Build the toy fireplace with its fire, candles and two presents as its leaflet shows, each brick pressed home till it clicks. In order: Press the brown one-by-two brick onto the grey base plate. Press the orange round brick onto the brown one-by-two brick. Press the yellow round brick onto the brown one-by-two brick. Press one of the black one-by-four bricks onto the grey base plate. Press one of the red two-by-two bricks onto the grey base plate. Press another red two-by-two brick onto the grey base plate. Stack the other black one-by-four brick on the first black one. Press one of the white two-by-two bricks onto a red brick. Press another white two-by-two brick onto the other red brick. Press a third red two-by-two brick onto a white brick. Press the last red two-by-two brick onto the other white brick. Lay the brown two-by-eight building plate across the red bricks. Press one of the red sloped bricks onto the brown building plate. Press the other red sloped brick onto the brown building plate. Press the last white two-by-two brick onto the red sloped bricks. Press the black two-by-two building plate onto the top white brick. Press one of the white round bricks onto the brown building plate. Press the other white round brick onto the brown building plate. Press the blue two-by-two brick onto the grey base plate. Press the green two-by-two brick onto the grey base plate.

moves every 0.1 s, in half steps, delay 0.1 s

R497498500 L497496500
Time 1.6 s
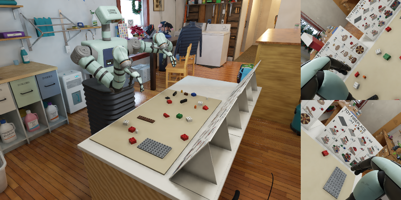C525 R476593494500600500575500434080t513490603i518589604m503590605e438608544 L527586592500600500425500566080t513510603i518411604m503410605e531570673

L495498496
L496502482501504506500
R496496499 L495506459501510516500e509506467
L492512433500516524500e512502449
L485518408500520530500e516500427
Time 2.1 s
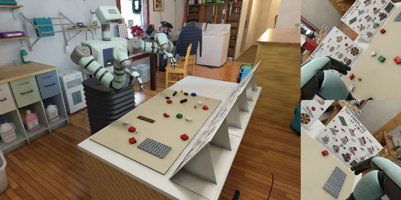C525 R476592494500600500575500434080t513490603i518589604m503590605e438608544 L526588583489599501430491571080t513510603i518411604m503410605e533571666

L479520383501526533500e515498405
L471520366499530532500e509490388
L465522354498530526500e500476377
L466522347497528518500e489462369
L473520350495524506500e476450369
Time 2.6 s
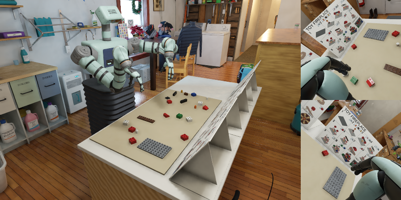C525 R476593494500600500575500434080t513490603i518589604m503590605e438608544 L518596542463592512458472587080t513510603i518411604m503410605e534565634

L483514357493520493500e463442377
L498502370490516480500e453438387
L515488385486512472500e447434407
L524474402483508465500e446444421
L529460420483506463500e447448437
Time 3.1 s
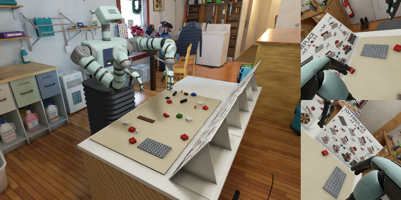C525 R476593494500600500575500434080t513490603i518589604m503590605e438608544 L520596512482598509466486593080t513510603i518411604m503410605e521548604

L526456440483504468500e457460454
L520460462488504476500e470474473
L510478483493502485500e483490485
L504490495e491496491
hold
